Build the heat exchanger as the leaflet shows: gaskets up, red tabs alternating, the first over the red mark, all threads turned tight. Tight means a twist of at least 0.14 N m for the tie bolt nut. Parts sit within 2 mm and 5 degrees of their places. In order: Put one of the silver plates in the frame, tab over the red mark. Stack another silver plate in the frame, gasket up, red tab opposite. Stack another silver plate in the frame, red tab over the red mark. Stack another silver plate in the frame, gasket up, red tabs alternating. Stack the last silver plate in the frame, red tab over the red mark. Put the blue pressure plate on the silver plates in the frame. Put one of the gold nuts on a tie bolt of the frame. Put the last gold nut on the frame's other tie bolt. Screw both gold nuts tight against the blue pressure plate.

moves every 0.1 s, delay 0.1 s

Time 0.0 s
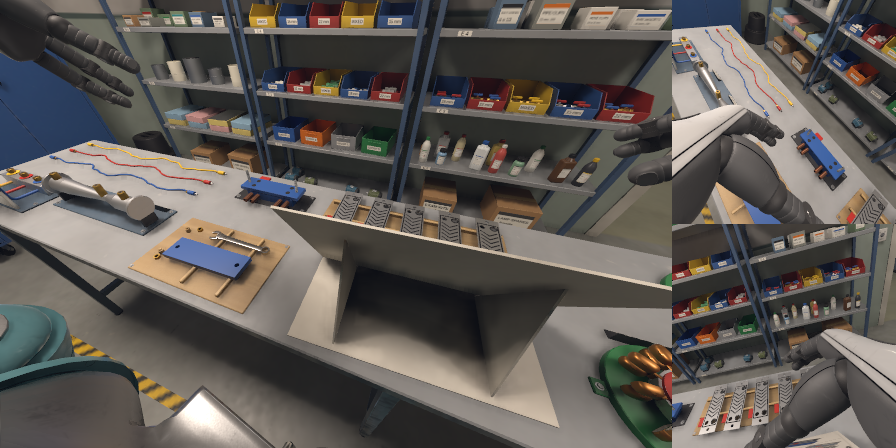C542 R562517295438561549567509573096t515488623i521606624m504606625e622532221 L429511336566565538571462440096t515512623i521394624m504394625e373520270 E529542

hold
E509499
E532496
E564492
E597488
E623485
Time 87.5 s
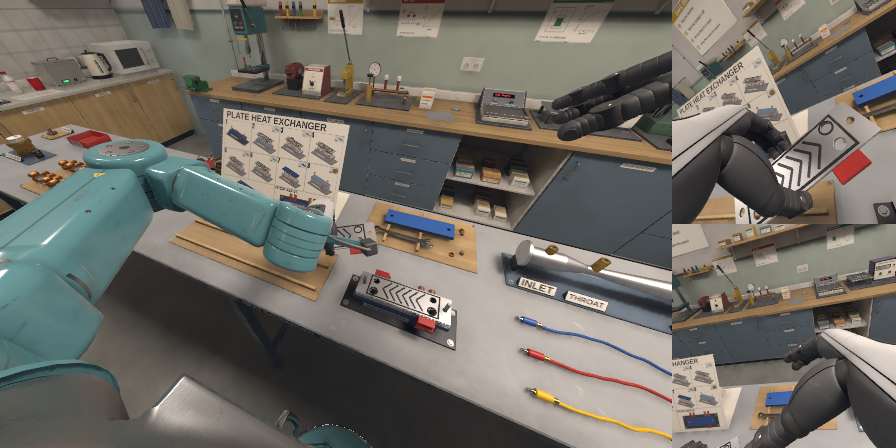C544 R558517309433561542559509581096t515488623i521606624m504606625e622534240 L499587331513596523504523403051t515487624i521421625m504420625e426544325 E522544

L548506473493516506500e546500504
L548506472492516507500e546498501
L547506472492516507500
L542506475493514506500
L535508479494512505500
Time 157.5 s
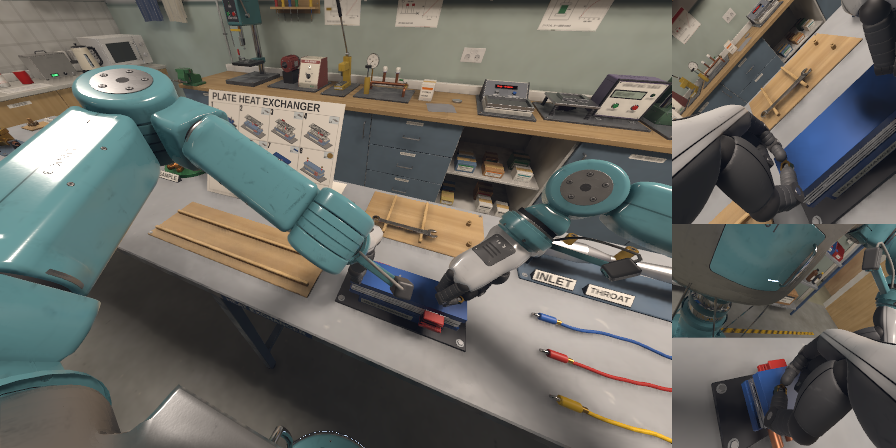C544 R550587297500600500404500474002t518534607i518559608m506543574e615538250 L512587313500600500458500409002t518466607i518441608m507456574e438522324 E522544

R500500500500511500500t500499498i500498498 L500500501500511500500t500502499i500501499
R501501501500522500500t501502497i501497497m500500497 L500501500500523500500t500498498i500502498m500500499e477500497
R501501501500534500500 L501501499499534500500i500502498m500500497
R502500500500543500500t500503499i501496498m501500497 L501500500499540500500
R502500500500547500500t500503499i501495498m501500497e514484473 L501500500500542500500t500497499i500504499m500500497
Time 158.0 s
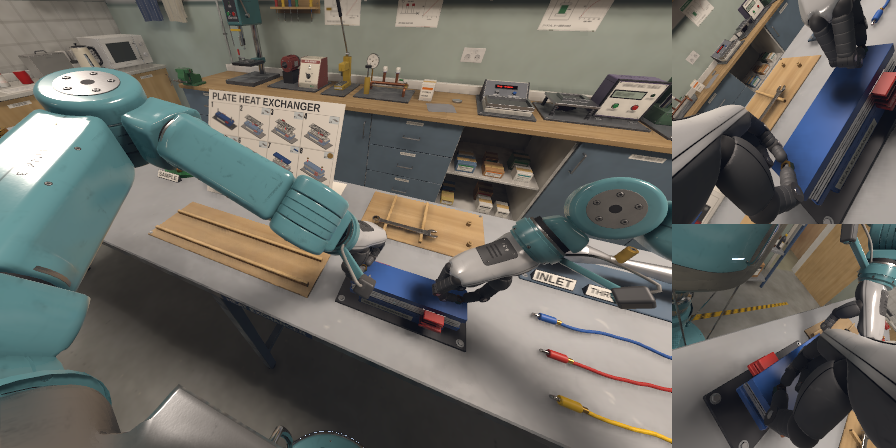C544 R551588297501600500401501513001t518534605i519558607m506543572e619537244 L512587313499600500426499432002t518467606i518442607m507456572e429523323 E522544

R501500500501546501500t500503499i501494498m500500497 L501500500500542499500t500496498i501505498m500500497e478495492
R501500499501543501500t500504498i501493497m500500497 L501500500500539499500m500500497
R501501499500540501500t500505498i501493497m500500497e502486493 L501500500500537500500t500495497i501506497m500500497
R501501499499540500500t500506498i501492496m500500497 L501500500500536500500t501494497i501507497m500500497
R501501499499540500500i501491496m500500497 L501500500500536499500e502519504
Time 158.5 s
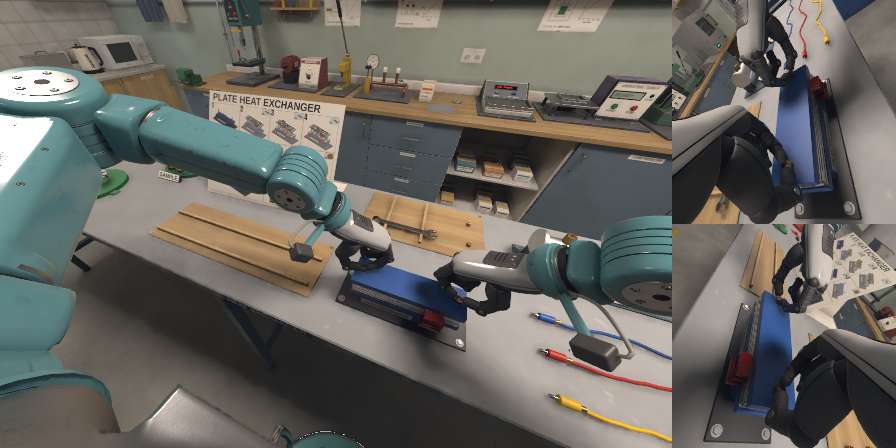C544 R551587297500600500439500579001t518534606i519558608m506543567e623528234 L512587313499600500400499497002t517466606i518442607m507456568e419521320 E522544

R501501499500542500500m500500497 L501500500500538499500t501493497m500500497e507534507
R501501499501548500500m500501498 L501501500500543500500
R501502499500554500500 L500501500500549500500
R501502499500556500500e468496547 L500501499500551500500m500499498
R501501499500551499500t501507497m500501499 L500501499500552500500
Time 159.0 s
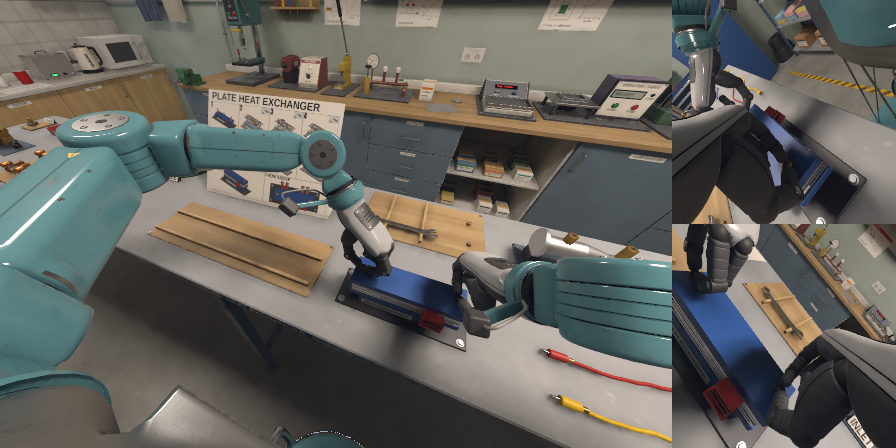C544 R551587297499600500520500598002t517534606i518558609m506544564e617527245 L513587312500600500426500567002t518466607i518443608m507456565e425534324 E522544

R501501499500532499500 L500501499500552500500
L500501500501551500500
L500501500501551500500e546496499
L500501500501551500500
L499501500501551500500e543492495
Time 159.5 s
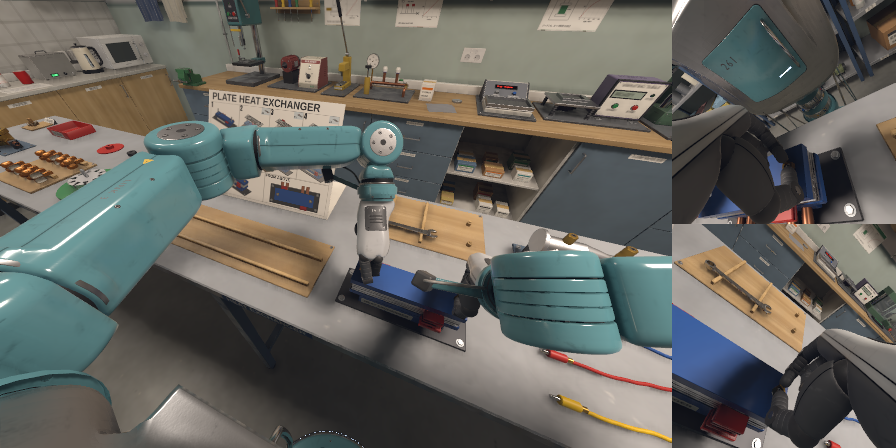C544 R552587296500600500555500584002t518534606i518557609m506545563e608526257 L513587312500600499509501600002t518466607i518443608m507455563e447538326 E522544

L499501500501547500500e536485493
L500501501501529501500
L500501501501511501500
hold
hold
